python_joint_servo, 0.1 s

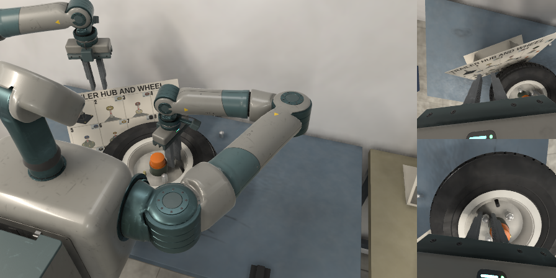R joints 88 29 -95 127 -94 87 23, 451 -80 161, 0 0 -100, -97 26 0, 25. L joints 106 44 -92 110 -77 95 -94, 560 220 323, 0 0 -100, 34 -94 0, 27. Torso joints 743. Base. Camera -279 -412 1086, 67 20 -72, 29 -96 1
right.servo_j([1.543, 0.502, -1.655, 2.209, -1.649, 1.511, 0.405])
right.gripper.move(0.025)
left.servo_j([1.844, 0.763, -1.597, 1.912, -1.337, 1.658, -1.636])
left.gripper.move(0.027)
torso.move(0.743)
base.move(0.000, 0.000, 0.000)

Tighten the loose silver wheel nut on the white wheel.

right.servo_j([1.544, 0.502, -1.654, 2.209, -1.647, 1.511, 0.404])
right.gripper.move(0.033)
